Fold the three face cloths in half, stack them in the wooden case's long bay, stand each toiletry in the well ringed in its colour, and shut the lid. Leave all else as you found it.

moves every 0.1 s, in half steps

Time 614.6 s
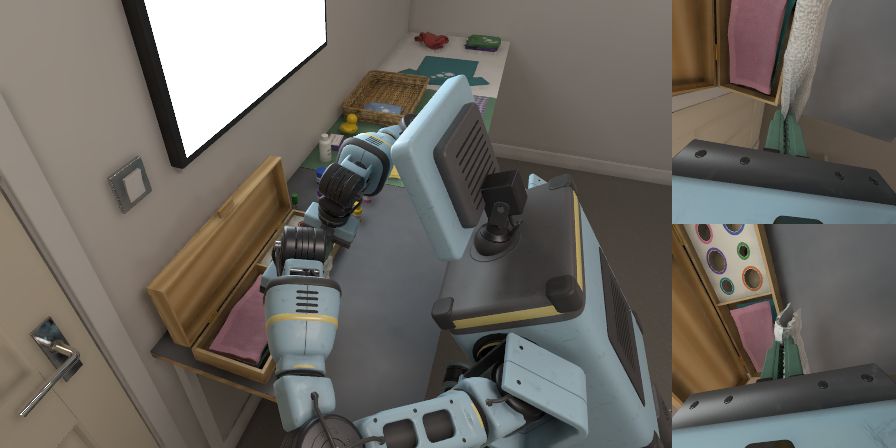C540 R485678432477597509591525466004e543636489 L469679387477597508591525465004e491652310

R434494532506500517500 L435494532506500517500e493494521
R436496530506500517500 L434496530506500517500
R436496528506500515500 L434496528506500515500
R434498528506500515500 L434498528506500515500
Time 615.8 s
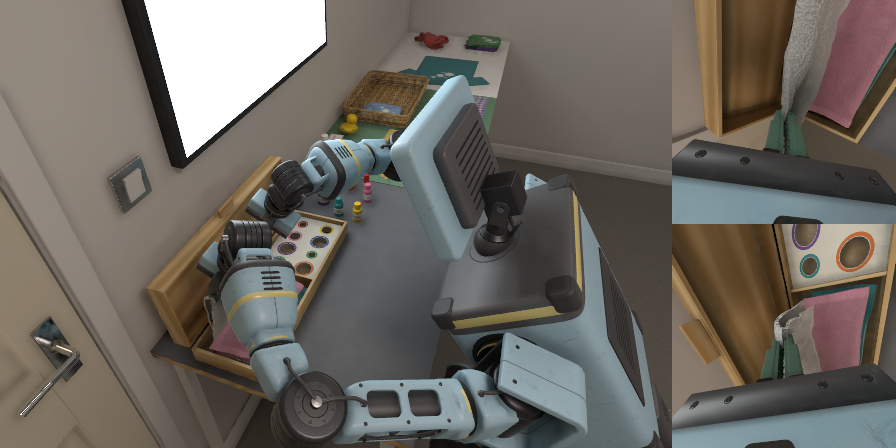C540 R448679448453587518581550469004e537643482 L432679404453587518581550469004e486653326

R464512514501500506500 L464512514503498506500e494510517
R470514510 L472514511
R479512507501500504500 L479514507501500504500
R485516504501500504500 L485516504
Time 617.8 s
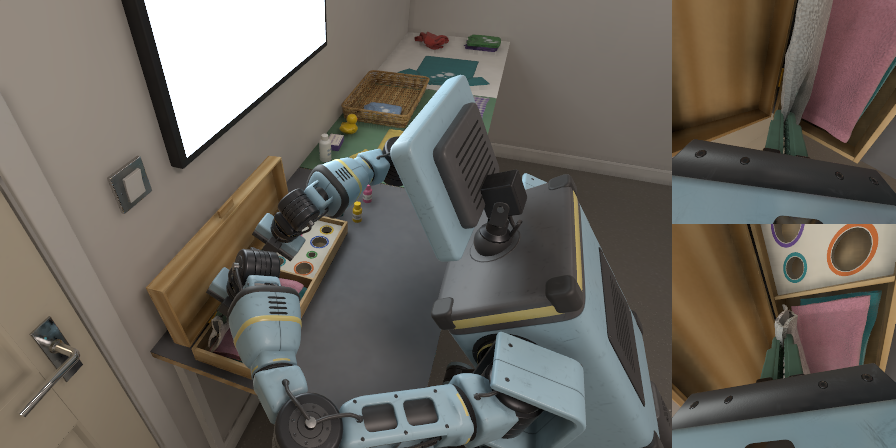C540 R450696448452586518580552469004e536649486 L434697403451586518580552470004e485662322

R528518489499500496500 L527518491
R528520489 L528522489500500496500
R528526489499500496500 L528526487499500496500
R528526489 L528524489
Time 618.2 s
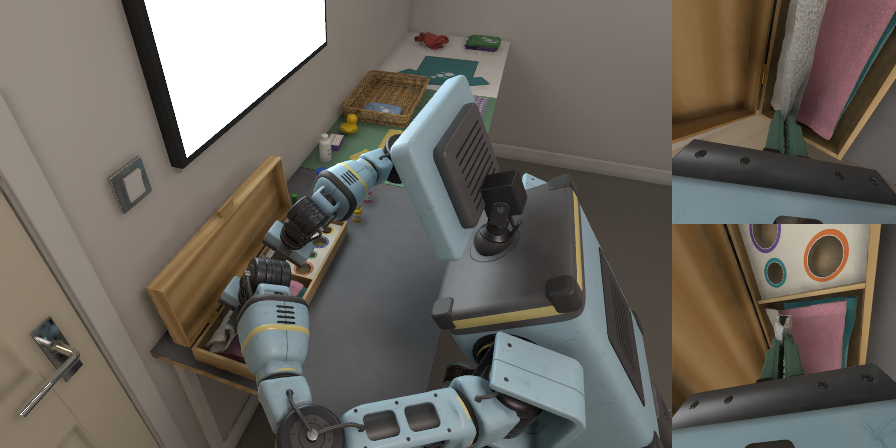C540 R456701445454587517581549469004e537649489 L440701401454587517581550469004e486663318

R528524489500500496500 L528524489498500498500
R528524489 L528524489499500496500
R530524490499500496500 L528526489
R529526492 L526526489498500498500
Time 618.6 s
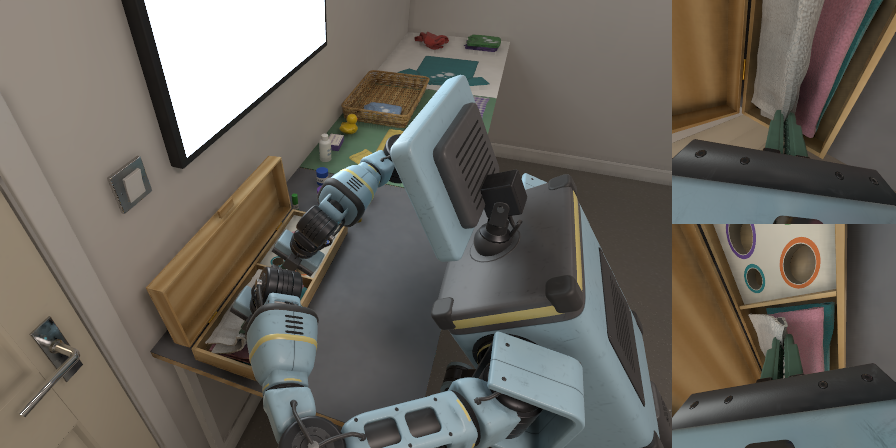C540 R462706443456588517582547469004e537650491 L446707398455588517582548469004e487666315

R528526489498500498500 L526526489498500498500
R525526491499500496500 L525526491499500496500
R523526493 L523526491
R519526492499500496500 L519524492499500496500
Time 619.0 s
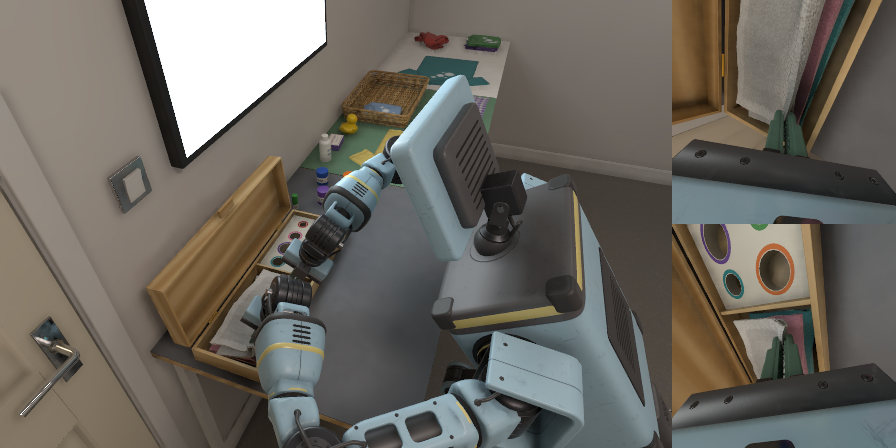C540 R467712441457589516583545469004e538652493 L451712396457589516583546469004e488668312

R515522494 L515524494
R511518495 L511520495498500498500
R508514497500500498500 L506514497
R504508499
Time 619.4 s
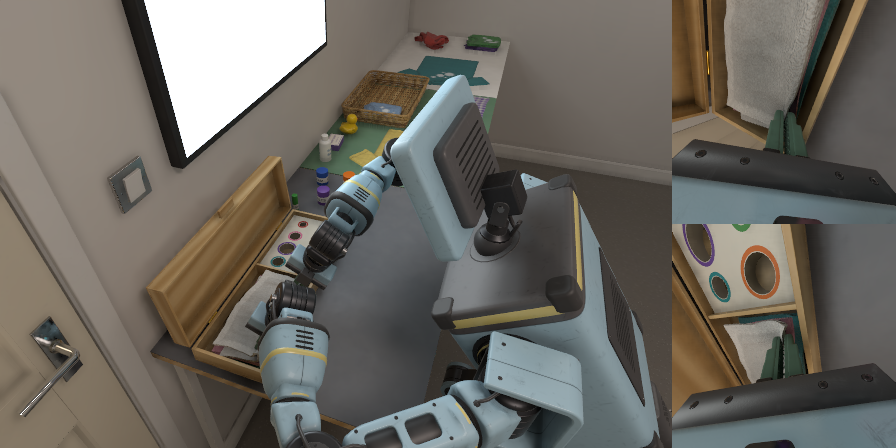C540 R469715440458590516584545468004e537654493 L453716396458590515584545468004e488670311

L502504500500500498500
hold
hold
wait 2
R498498502500500500516 L496498501500500500516e500490502
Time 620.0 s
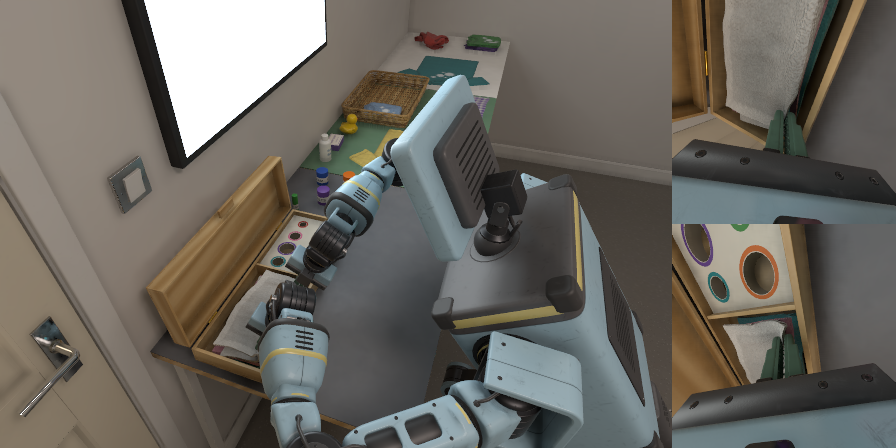C540 R469716440459590516584544468004e537654493 L453716396459590516584544468004e488670311

R494494503 L494494501
R498488502 L498488502
R504482499498500498500 L504482499
R511474495 L510474497498500498500
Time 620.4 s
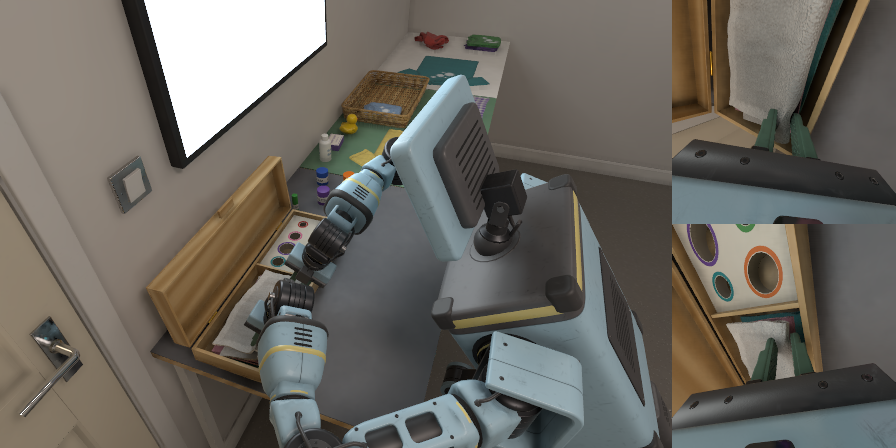C540 R469714440459590515584544468020e538653493 L453715396459590516584544468020e488668311

R513466496499500496506 L515466496499500496506
R517460494497500492500 L519460494497500492500
R521456493496500487506 L521456491496500487506
R523454491494500483500e507474495 L523452491494500483500
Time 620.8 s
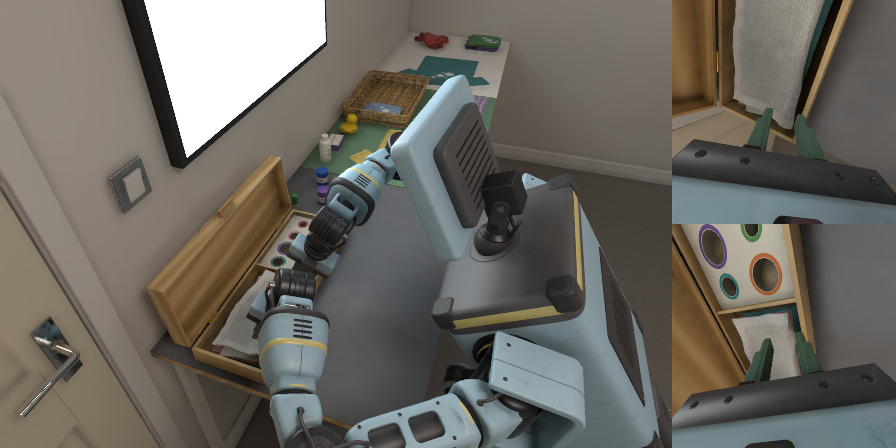C540 R472706439463592514586539467032e539649493 L456707394463592514586540468032e488664311

R523454491494500481500 L523456493492500481500
R515472494496500487500 L515472496496500487500
hold
R500502500
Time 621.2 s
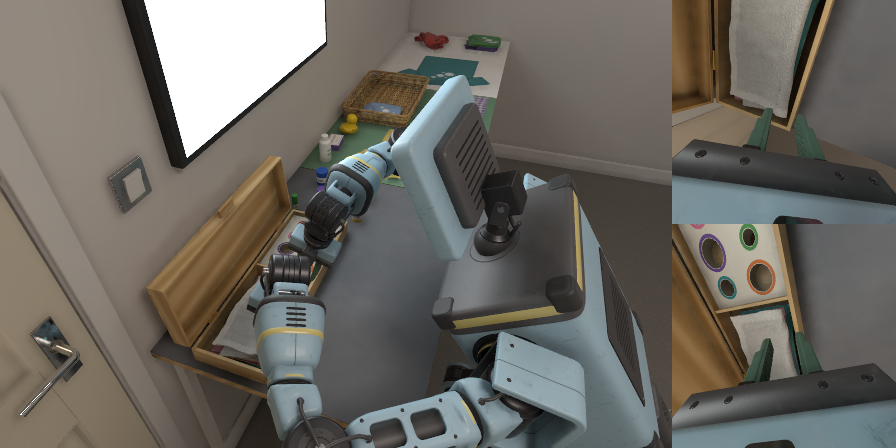C540 R476699438473596510589529466032e539646492 L460699393473596510590529466032e488661313

hold
hold
hold
R500500500 L487502508497502496500
L472506517495502489505
